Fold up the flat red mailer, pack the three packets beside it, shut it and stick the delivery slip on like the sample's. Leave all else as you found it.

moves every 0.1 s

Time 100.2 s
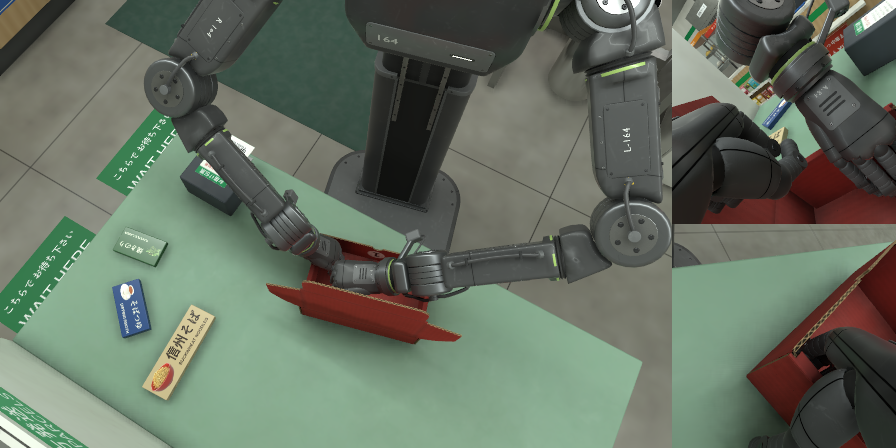C569 R490763335473596503596527493052t513507604i517574604m504571605r490571602l477572592e435683382 L502740315469595502595531493000t529446586i514461546m503466553r492468549l481468546e603671316

Ri500512500m499504501
Ri500510500
Ri500508500
R499505501500500502500i500506500m500501500
Ri500503500
Ri500501501m500499500 Lt500499499
Ri500500501m500498500
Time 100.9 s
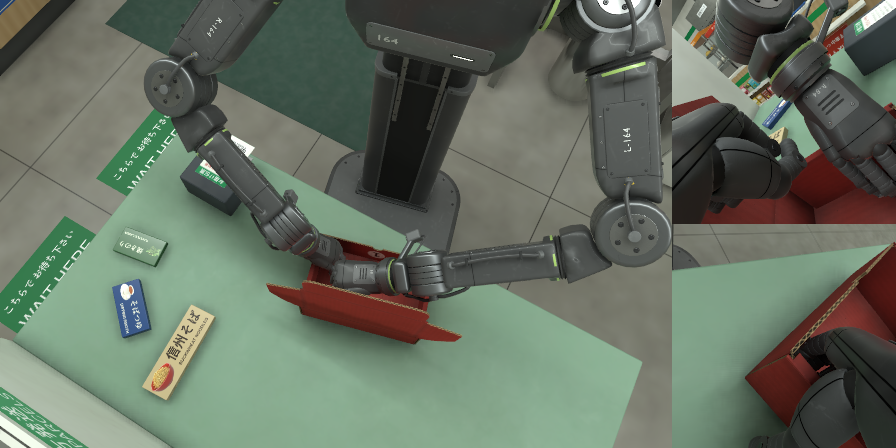C569 R491763334474596503596526493055t512508604i518578605m503572605r490571602l477573592e435683382 L502740315469595502595531493000t529445586i514461546m503466553r492468549l481468546e603671316

Ri500499501m500497500
Ri500498501 Lt500501501i499502501m500500501
Ri500497501 Lt499512511i499506516m500501510r500502504l500501501
Ri500496501 Lt494530519i501496540m500491535r500503520l502505510
R498506502i500495501 Lt491555517i503466551m501465548r498479548l500495534
Ri500494500 Lt487551508i499444537m499446539r498452548l496466544
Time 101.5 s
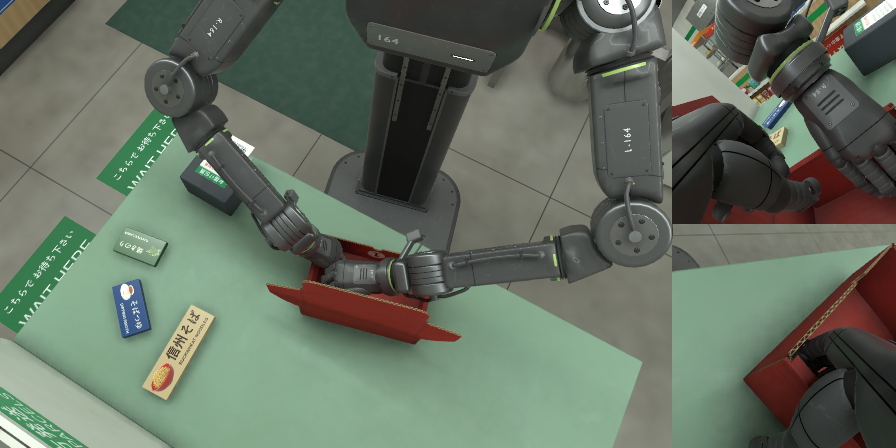C569 R491763334474597503596526493053t512508604i518577606m503571605r490571602l477573592e435683382 L502740315469595502595531493023t523484606i515449594m503449597r491464586l481472570e603671316

Ri500493500 Lt488536499i495451513m499454517r498446530l494444530
Lt492518496i500472499m501480502l496451507
Ri500492501 Li499491498m501490499r500484499
Li499494498r500489498l500490496
Ri499491501 Lt500501500i500497499
